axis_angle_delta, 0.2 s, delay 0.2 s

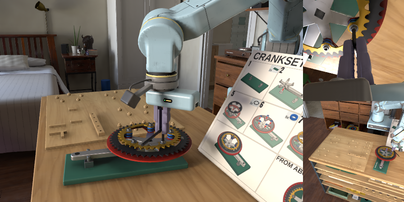R 617 241 942, -2 0 -100, -66 75 1, 4. Base. Camera 822 714 1156, -34 -89 -29, -93 35 1

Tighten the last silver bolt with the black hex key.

position: 0.0 -0.4 0.0; rotation: -0.01 -0.01 -1.00 41.8; gripper: 0.0
base: 0.0 0.0 0.0
